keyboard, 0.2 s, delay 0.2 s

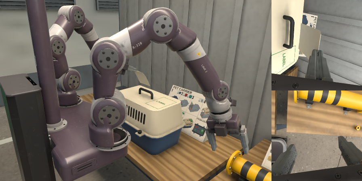R 325 430 613, 33 94 -2, 77 -29 -57, 94. L -16 296 1206, 71 40 58, 31 -92 25, 0. Base. Camera 780, 0 33 94, 100 0 0

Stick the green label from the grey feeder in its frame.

R> w1 L> w1 x1 B -12 -18 0.0
